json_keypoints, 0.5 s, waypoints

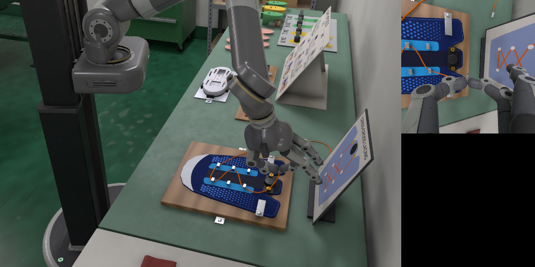R 548 -382 911, 36 11 -92, 90 -29 32, 0, tips 0 -14 159, 30 93 177, 0 9 161, -30 93 177. Base. Camera 324 -1168 1566, 2 82 -57, 100 -1 2
{"arm": {"points": [503.8, -395.0, 1021.7, 538.5, -379.3, 907.4, 556.5, -385.1, 913.9], "thumb": [0.0, -13.9, 158.8], "index": [30.3, 93.0, 177.1], "middle": [0.0, 9.2, 161.3], "ring": [-30.3, 92.6, 176.8]}, "base": [0.0, 0.0, 0.000]}

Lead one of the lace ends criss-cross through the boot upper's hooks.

{"arm": {"points": [447.7, -441.8, 967.1, 482.8, -427.4, 852.8, 500.5, -434.3, 859.1], "thumb": [0.0, 3.1, 146.9], "index": [30.3, 94.4, 176.2], "middle": [0.0, -16.9, 141.4], "ring": [-30.3, 93.7, 176.6]}, "base": [0.2, 0.0, 0.000]}
